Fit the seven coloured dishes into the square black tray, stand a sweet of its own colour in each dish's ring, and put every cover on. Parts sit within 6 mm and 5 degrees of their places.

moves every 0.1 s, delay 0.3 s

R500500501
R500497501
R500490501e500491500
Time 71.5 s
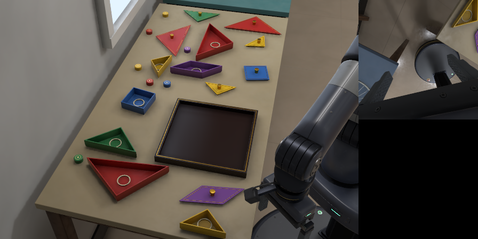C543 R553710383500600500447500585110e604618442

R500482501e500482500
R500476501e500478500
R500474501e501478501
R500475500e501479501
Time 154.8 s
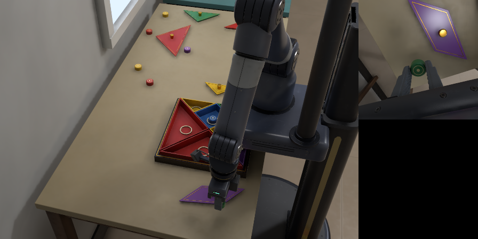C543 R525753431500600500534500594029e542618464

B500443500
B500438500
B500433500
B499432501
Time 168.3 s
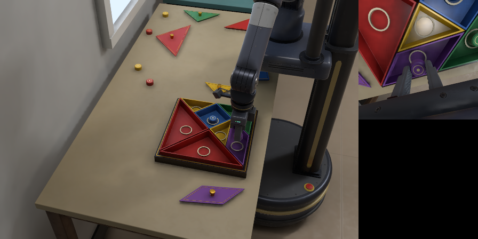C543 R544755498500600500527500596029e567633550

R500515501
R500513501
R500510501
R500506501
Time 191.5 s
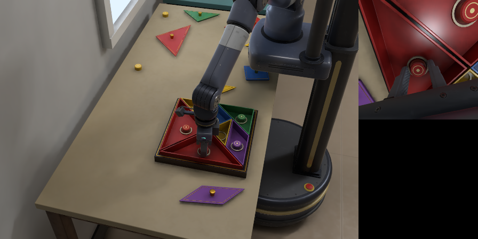C543 R516766492499600500510500600037e551651547

R481484540500488499509
R478492545500486500500
R477497547500486500500
R477499548500486500500
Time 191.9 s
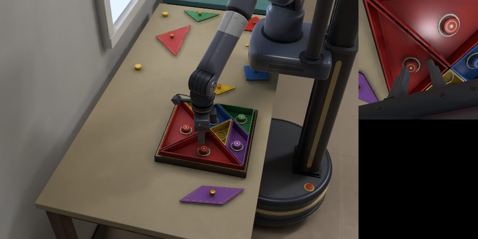C543 R512756500500600500502500600037e551643551

R477499548500485500500
R477499547500485500500
R477499547500485500500
R477500547501486501500
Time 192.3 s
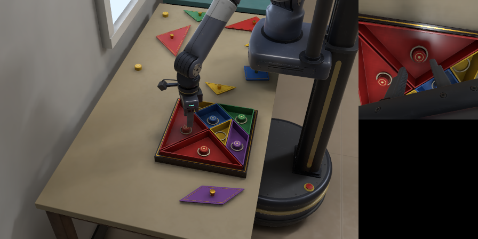C543 R502755520500600499480501598046e545636562

R477500547501486501500
R478499547500486500500
R478499548500485500500
R477499548500485500500
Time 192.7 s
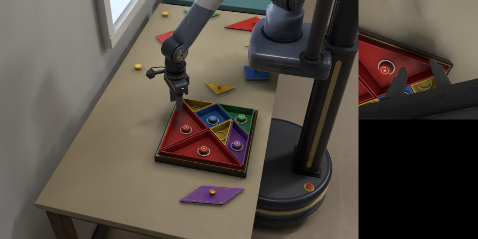C543 R491755540499600500459500591046e538633573

R477499547501485500500
R477499547501486500500
R478500547500486501500
R478500547500485501500
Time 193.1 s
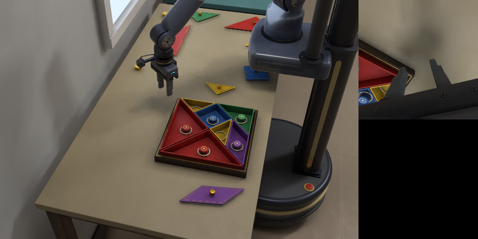C543 R481755560500600499440501580046e532632584

R478499547500485500500
R477499547500486500500
R477499547500486501500
R478499547501485500500
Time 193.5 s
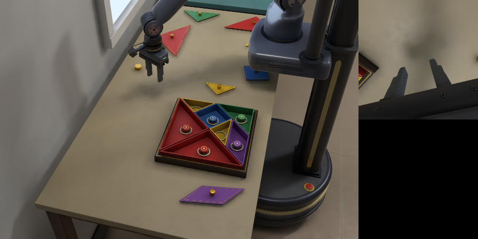C543 R470755580500600499424500565046e526633595

R478501547501485500500
R478504546500486501500
R482510539500488501500
R486516529501491500500
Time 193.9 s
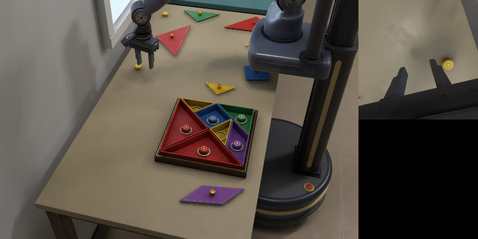C543 R460755600500600499412500547046e521637607

R492515518501495500500
R498507507500498501500
hold
hold
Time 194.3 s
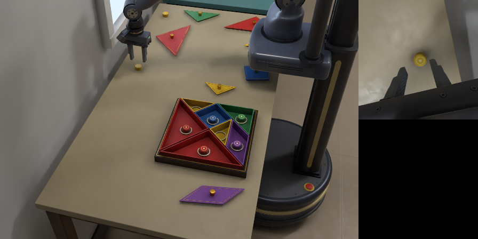C543 R452760615500600500405500532046e516644616

R500499500500500500500
hold
R501499501
R502502501
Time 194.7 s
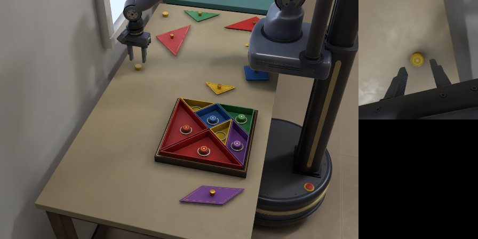C543 R452761616499600500405500531046e515646617

R501509500
R501514500
R501515500
R501512501
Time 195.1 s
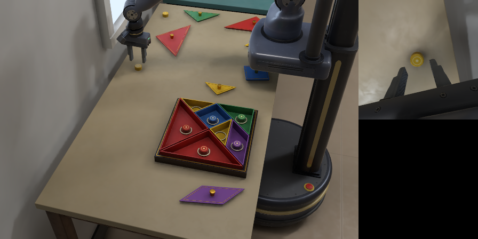C543 R452762616500600499405500531046e515646617

R501508501
R501504500
R501501500
hold
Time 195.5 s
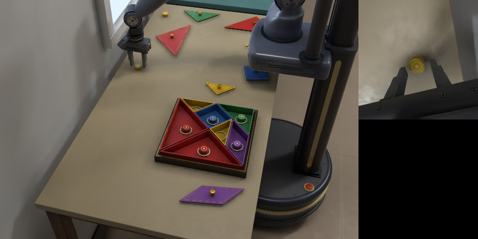C543 R451768616500600500405500531046e513650617

R501499501500500500481
hold
hold
hold
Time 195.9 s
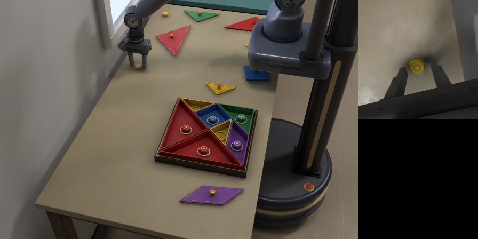C543 R452769616500600500405500531046e513651617

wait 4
R502499500
hold
hold
R501499500
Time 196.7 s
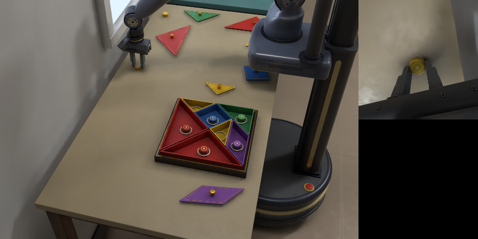C543 R452769616500600500405500531029e513651617

hold
R501498500
R501493500
R502485499
R507472494
R513462486
R522466475500499500500
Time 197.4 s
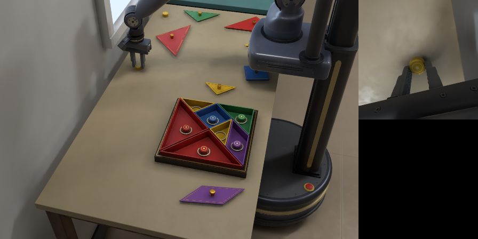C543 R452768616500600500405500531029e513650617

R530478465
R534489460500499500500
R535495459
R535498459500499500500
